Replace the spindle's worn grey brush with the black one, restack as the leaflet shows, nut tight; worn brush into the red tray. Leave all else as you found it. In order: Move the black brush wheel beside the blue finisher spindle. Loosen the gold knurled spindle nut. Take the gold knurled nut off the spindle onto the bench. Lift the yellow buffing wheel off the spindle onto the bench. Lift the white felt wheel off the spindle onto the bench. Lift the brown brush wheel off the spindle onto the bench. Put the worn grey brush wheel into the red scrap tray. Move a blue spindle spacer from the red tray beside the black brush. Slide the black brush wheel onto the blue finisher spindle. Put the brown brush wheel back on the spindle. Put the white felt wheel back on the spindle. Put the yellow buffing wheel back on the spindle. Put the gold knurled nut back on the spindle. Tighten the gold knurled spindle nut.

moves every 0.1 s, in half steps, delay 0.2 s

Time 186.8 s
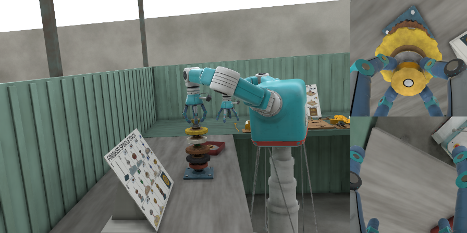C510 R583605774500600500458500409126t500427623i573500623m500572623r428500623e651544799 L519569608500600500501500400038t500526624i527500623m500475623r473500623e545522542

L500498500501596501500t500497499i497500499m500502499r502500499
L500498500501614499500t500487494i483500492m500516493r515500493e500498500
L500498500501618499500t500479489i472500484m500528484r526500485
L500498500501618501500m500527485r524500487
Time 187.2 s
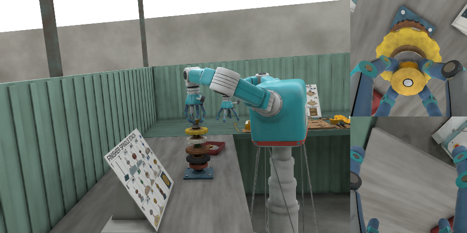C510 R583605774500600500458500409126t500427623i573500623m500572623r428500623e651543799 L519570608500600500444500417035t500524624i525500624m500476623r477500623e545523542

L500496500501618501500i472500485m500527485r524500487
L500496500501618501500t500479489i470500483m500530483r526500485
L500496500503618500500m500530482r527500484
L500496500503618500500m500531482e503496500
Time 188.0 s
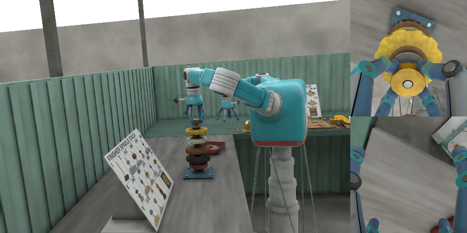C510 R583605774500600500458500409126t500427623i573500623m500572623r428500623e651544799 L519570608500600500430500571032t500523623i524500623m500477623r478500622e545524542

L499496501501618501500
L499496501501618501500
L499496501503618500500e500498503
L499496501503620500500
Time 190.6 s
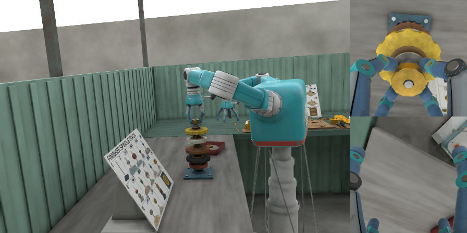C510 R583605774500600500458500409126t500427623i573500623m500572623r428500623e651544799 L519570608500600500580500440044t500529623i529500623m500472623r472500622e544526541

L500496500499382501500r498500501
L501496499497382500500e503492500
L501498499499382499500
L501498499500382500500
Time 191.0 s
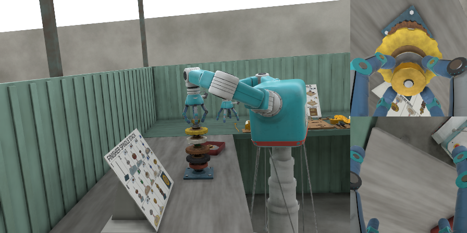C510 R583605774500600500458500409126t500427623i573500623m500572623r428500623e651544799 L519570608500600500597500524049t500531623i531500623m500469623r468500623e544525542

L501498499500382500500
L503496500499382501500
L503496500497382500500
L500498500499382499500e503492500
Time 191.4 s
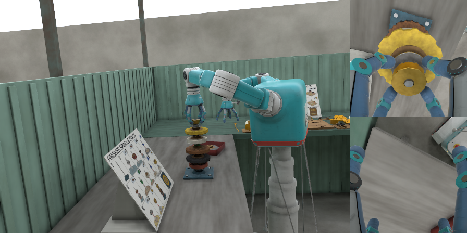C510 R583605774500600500458500409126t500427623i573500623m500572623r428500623e651544799 L519570608500600500543500590049t500531623i531500623m500469623r468500623e544525541

L500498500500382500500
L501496499499382501500
L501498499497382500500
L501498499499382499500
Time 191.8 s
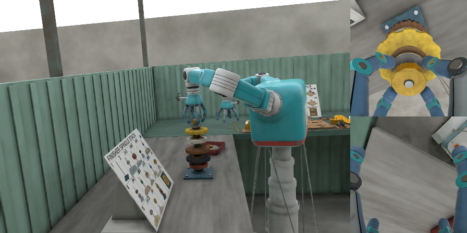C510 R583605774500600500458500409126t500427623i573500623m500572623r428500623e651544799 L519570608500600500457500590049t500531623i531500623m500469623r468500623e545524541

L503498500500382500500
L501496499499382501500
L501496499497382500500e501494501
L500498500499382499500
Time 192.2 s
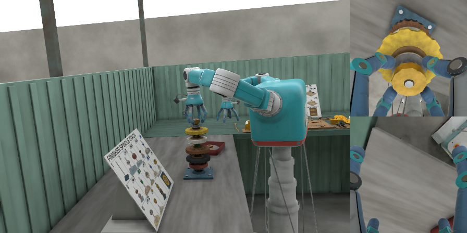C510 R583605774500600500458500409126t500427623i573500623m500572623r428500623e651544799 L519570608500600500403500524049t500531623i531500623m500469623r468500623e545524541

L501498501500382500500
L503498500499382501500
L501496499499382501500
L500496500499382499500e501494501
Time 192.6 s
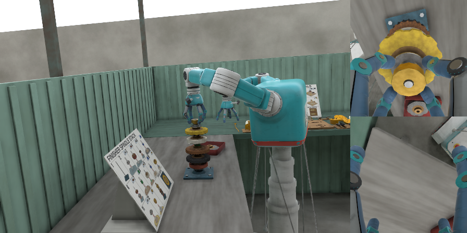C510 R583605774500600500458500409126t500427623i573500623m500572623r428500623e651544799 L519570608500600500420500440049t500531623i531500623m500469623r468500623e545523541

L500496500499382499500
L501498499499390501500
L501498499499430501500
hold
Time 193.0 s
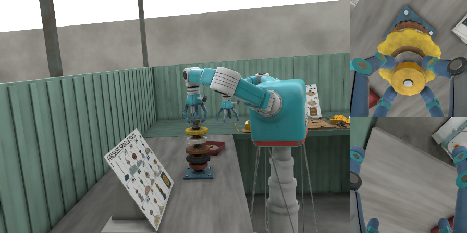C510 R583605774500600500458500409126t500427623i573500623m500572623r428500623e651544799 L519570608500600500494500400049t500531623i531500623m500469623r468500623e546523542

hold
hold
Lt500491500i492500500m500508500r509500500
L501498501500504500500t500496499i495500499m500505499r506500499
L500498503500508500500t500487495i481500493m500518493r519500493
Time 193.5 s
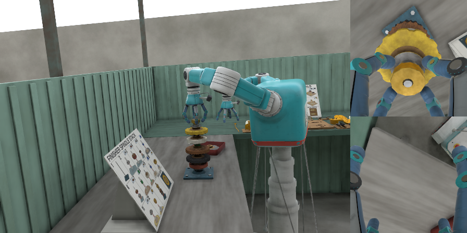C510 R583605774500600500458500409126t500427623i573500623m500572623r428500623e651544799 L519569608500600500505500400046t500530623i530500623m500470623r470500624e545523542

L500498503501518499500t500497500i495500500m500505500r506500500
L501496501503556500500t500497499i495500499m500504499r505500499
L501496501501596501500t500486494i480500491m500518492r519500491
L500498500501614501500t500475486i467500479m500531481r533500479e500500500
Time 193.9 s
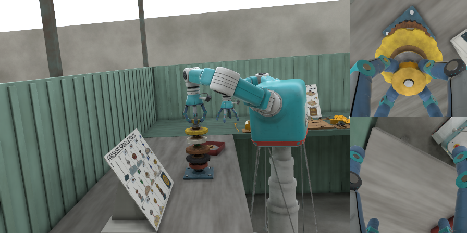C510 R583605774500600500458500409126t500427623i573500623m500572623r428500623e651544799 L519569608500600500484500401036t500526623i525500623m500476622r476500623e545523542

L500498500500618500500t500473484i464500475m500534477r536500475
L500496500501618501500t500474485m500533478r534500476
L500496500501618501500i465500477m500533479r534500477
L500496500503618500500e501498501
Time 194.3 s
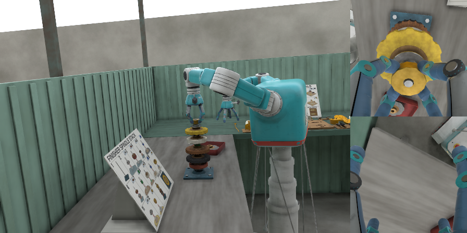C510 R583605774500600500458500409126t500427623i573500623m500572623r428500623e651543799 L519570608500600500414500449032t500523622i524500622m500478621r478500622e545523542

L499496501503618500500
L499496501501618501500
L499496501501618501500
L499496501503618500500
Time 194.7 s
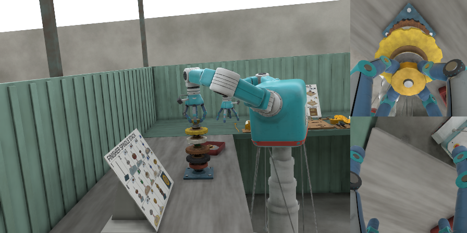C510 R583605774500600500458500409126t500427623i573500623m500572623r428500623e651544799 L519570608500600500406500534032t500523622i524500622m500478621r478500622e545524542

L499496501503618500500
L499496501501618501500e499500501
L499496504501618501500
L499496504503618500500
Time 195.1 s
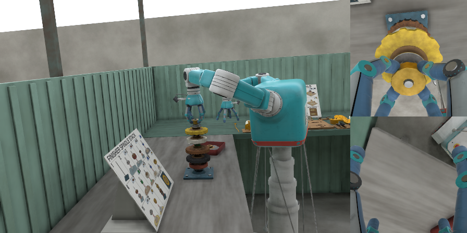C510 R583605774500600500458500409126t500427623i573500623m500572623r428500623e651544799 L519570608500600500467500594032t500523622i523500622m500478621r478500622e544525542

L499496504503618500500
L499496504503618500500e500496503
L499496504503620500500
L500496503503620500500
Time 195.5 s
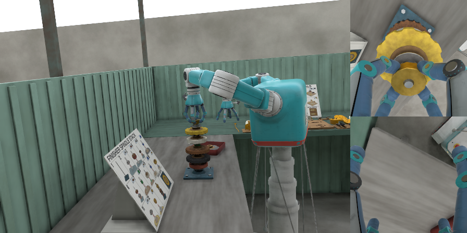C510 R583605774500600500458500409126t500427623i573500623m500572623r428500623e651544799 L519570608500600500552500586032t500523622i523500622m500478621r478500622e544525542

L501496504503618500500
L501496504501618499500
L501496504501618499500
L501496504503618500500
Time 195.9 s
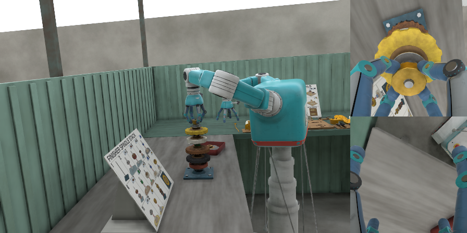C510 R583605774500600500458500409126t500427623i573500623m500572623r428500623e651544799 L519570608500600500599500514032t500523622i523500622m500478621r478500622e544526542

L501496504503618500500e500500500
L503496503501618501500i465501477m501532479r535501476
L503496503500610500500i465501477m501532479r534501476
L503496503501570499500i465501477m501532479r534501476
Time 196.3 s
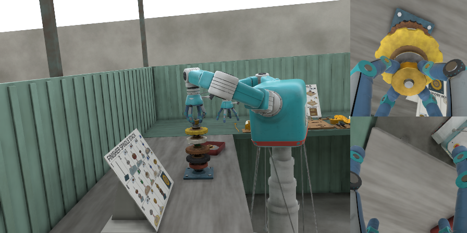C510 R583605774500600500458500409126t500427623i573500623m500572623r428500623e651544799 L519570608500600500573500432032t500524622i523500622m500478621r478500622e544526541

L501496501501526499500i465501476m501532479r534501476
Li465501477r534501477
Li465501477r534502477
Lt500480490i472501484m501526486r527501484
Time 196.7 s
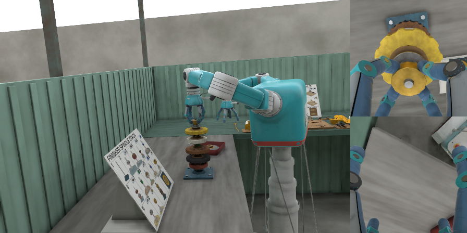C510 R583605774500600500458500409126t500427623i573500623m500572623r428500623e651544799 L519570608500600500549500413032t500524622i523500622m500478621r478500622e543527541

L501496501500498500500t500493497i489501496m500510496r510501496
L501496501500496500500t500501500i501500500m500499500r499500500
L501496501500492500500t500502500i502500500m500498500r498500500
L501496499500482500500t500502500i503500500m500497500r498500500
L501498499500448500500t500502500m500497500r498500500
L501498499499412499500i502500500r498500500
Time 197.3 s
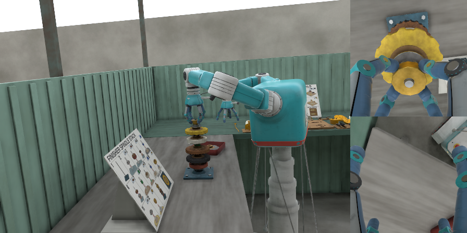C510 R583605774500600500458500409126t500427623i573500623m500572623r428500623e651544799 L519570608500600500552500415037t500527622i526500622m500476622r475500622e543527541

L501498499499396499500e501494501
L501498499497394500500t500501500
L503498500499394501500i501500500m500498500r498500500
L501498499500394500500i502500500m500497501r497500500
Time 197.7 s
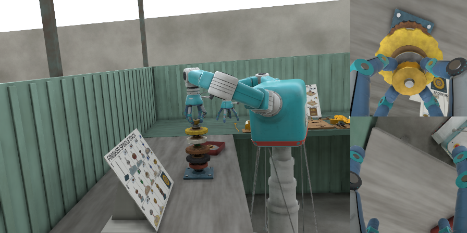C510 R583605774500600500458500409126t500427623i573500623m500572623r428500623e651544799 L519570608500600500593500463041t500528622i528500622m500473622r473500622e544526542

L500498500500394500500t500501500m500497501
L500498500499394499500i502500501
L501498499499394499500t500502501m500498501r498500501e503494500
L501498499500394500500
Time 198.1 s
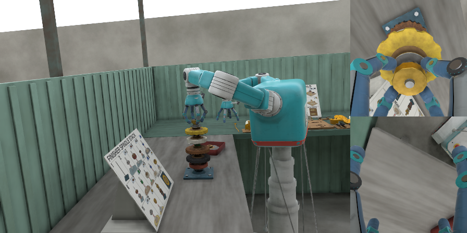C510 R583605774500600500458500409126t500427623i573500623m500572623r428500623e651544799 L519570608500600500591500541045t500530622i529500622m500471622r470500622e544526542

L503496500499394501500i501500500
L501496499497394500500m500499500
L500496500499396499500
L501498499500396500500e506492500
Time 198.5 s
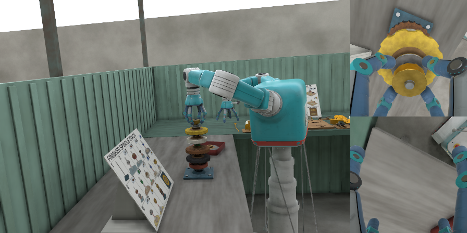C510 R583605774500600500458500409126t500427623i573500623m500572623r428500623e651544799 L519570608500600500535500594048t500531623i531500623m500470623r469500623e544525542

L503498500499394501500
L503498500499394501500
L501498499499394499500
L501498499499402499500
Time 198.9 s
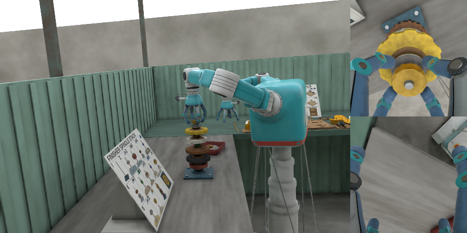C510 R583605774500600500458500409126t500427623i573500623m500572623r428500623e651544799 L519570608500600500458500591049t500531623i531500623m500469623r469500623e545524542

L500498500500438500500
hold
L501498499500496500500
hold
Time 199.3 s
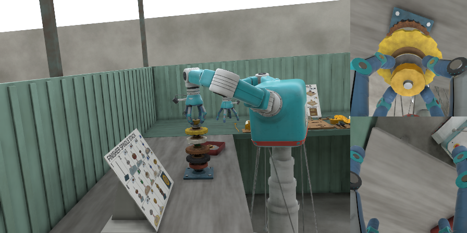C510 R583605774500600500458500409126t500427623i573500623m500572623r428500623e651544799 L519570608500600501415500553049t500531623i531500623m500469623r469500623e545524541

hold
L503496500500502500500t500495500i496500500m500504500r505500500
L504496499500504500500t500488500i488500500m500511500r512500500
L506498500500508500500t500492498i489500497m500511497r511500497
L506498500500518500500t500497500i498500500m500502500r503500500
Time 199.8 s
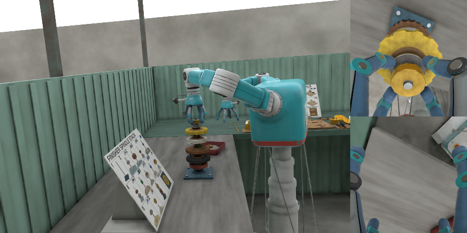C510 R583605774500600500458500409126t500427623i573500623m500572623r428500623e651544799 L519570608501600501415500553045t500529623i530500623m500470623r471500623e545524541

L506498500500554500500t500491496i490500496m500509496r510500496
L504498499501592501500t500480491i475500488m500524489r525500488
L504498499501610501500t500471483i462500476m500536477r537500476e501500499
L504496499500612500500t500470482i461500474m500537475r537500474
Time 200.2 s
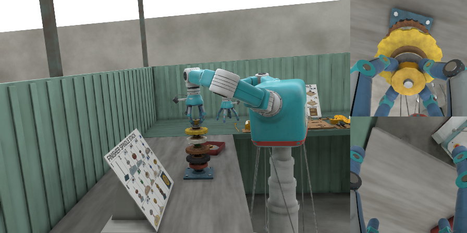C510 R583605774500600500458500409126t500427623i573500623m500572623r428500623e651544799 L519570608500600500434500575036t500525623i526500623m500475623r476500623e545525541

L503496500500612500500m500536476
L503496500501612499500r536500475
L503496500503612500500t500472483
L504496501503612500500e503498497
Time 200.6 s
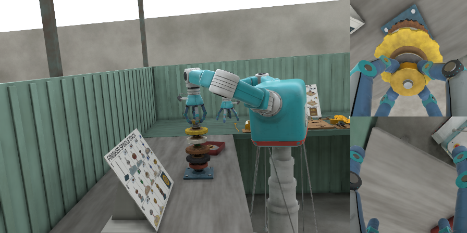C510 R583605774500600500458500409126t500427623i573500623m500572623r428500623e651544799 L519570608500600500512500599033t500523623i524500622m500477622r478500622e544525541

L504496501501612501500
L504496501500612500500
L504496501501612499500
L504496501501610499500
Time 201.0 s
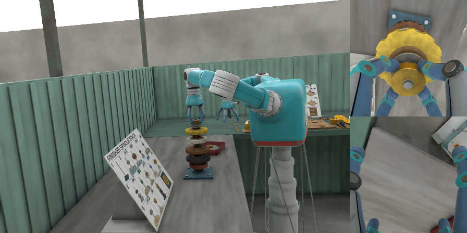C510 R583605774500600500458500409126t500427623i573500623m500572623r428500623e651544799 L519570608500600500581500558033t500523623i524500622m500477622r478500622e544526541

L506496503503594500500
L506496503500576500500e501496499
L506496503500558500500
L506496503501546499500
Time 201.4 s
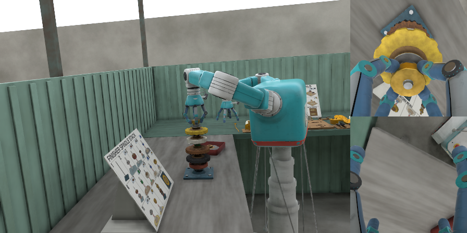C510 R583605774500600500458500409126t500427623i573500623m500572623r428500623e651544799 L519571608500600500599500488033t500523623i524500622m500477622r477500622e544526541

L503496506503530500500t500475485m501539475
Lt500478487i460500473m501540474r533500477
Lm501540474r532500477
Lm502540474
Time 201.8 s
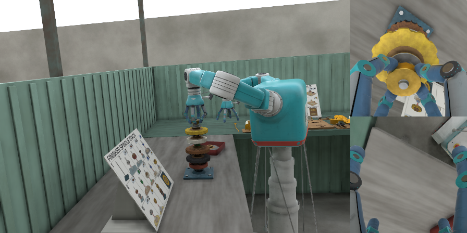C510 R583605774500600500458500409126t500427623i573500623m500572623r428500623e651544799 L520570607500600499594500465032t500519621i527500623m500473623r481500622e545526541

Lt500484492i467500482m502533483r525500485
Lt500494497i487500496m501512496r509500496
L501496513500506500500t500501500i501500500m500500501r499500500
L501496513500504500500t500502500i502500500m500498500r498500500
L501494510501502499500t500503500i503500500m500498500r498500500
L500494506501500499500t500503500i505500500m500498499r499500499
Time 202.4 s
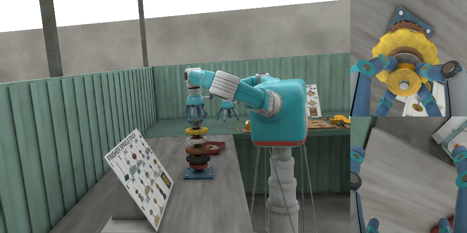C510 R583605774500600500458500409126t500427623i573500623m500572623r428500623e651544799 L520570607500600499594500465038t500521622i527500623m500470624r476500623e544526541

L500492503500498500500t500514501i511500500m500489500r488500499
L500474503t500526501i518500500m500482500r477500499
L500452500t500525501i517500500m500482500r472500498
L500434492t500515500m500489499r484500499
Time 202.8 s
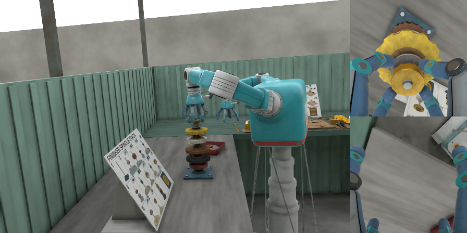C510 R583605774500600500458500409126t500427623i573500623m500572623r428500623e651544799 L520568608500600500594500465060t500535623i537500624m500462624r465500623e544525542

L504430482t500505500r494500500
L509446460m500499500r501500501
L512468435
L516486414
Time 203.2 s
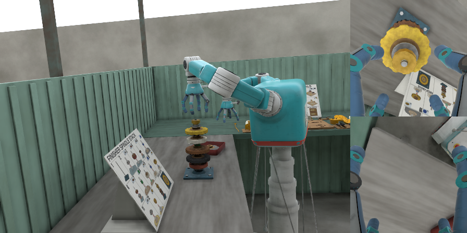C510 R583605774500600500458500409126t500427623i573500623m500572623r428500623e651544799 L520555604500600500594500465085t500550623i549500624m500451623r450500623e546523540

L519496405
L519498403
L518496407
L516496422
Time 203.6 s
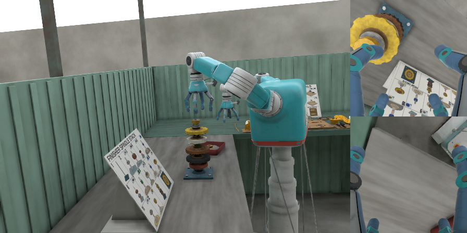C510 R583605774500600500458500409126t500427623i573500623m500572623r428500623e651544799 L524554584500600500594500465085t500550623i549500624m500451623r451500623e562526529

L512498444e547512479
L504498470e521508490
Le506502497
hold
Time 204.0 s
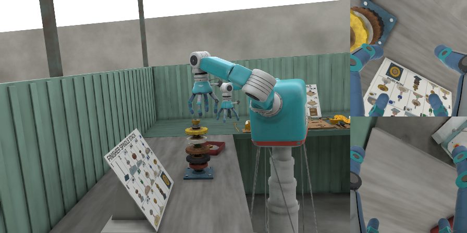C510 R583605774500600500458500409126t500427623i573500623m500572623r428500623e651544799 L527554572500600500594500465085t500550623i549500624m500451623r451500623e573528525

hold
L503498500
hold
hold
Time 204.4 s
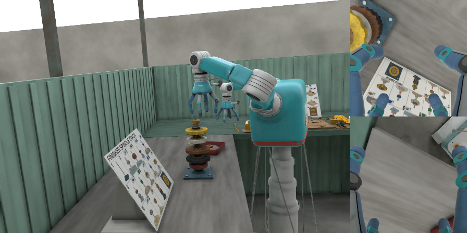C510 R583605774500600500458500409126t500427623i573500623m500572623r428500623e651544799 L527554572500600500594499465085t500550623i549500624m500451623r451500623e573527525

hold
hold
hold
hold
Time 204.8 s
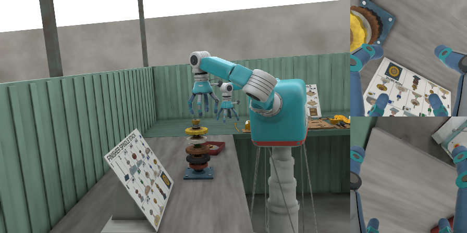C510 R583605774500600500458500409126t500427623i573500623m500572623r428500623e651544799 L527554572501600500594499465085t500550623i549500624m500451623r451500623e573527525

hold
hold
hold
hold
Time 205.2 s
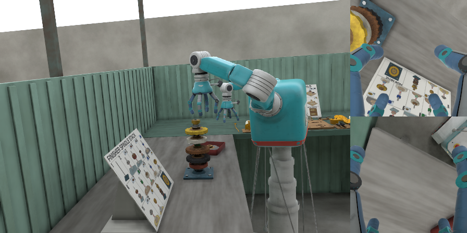C510 R583605774500600500458500409126t500427623i573500623m500572623r428500623e651544799 L527554572501600500594499465085t500550623i549500624m500451623r451500623e573527525

done
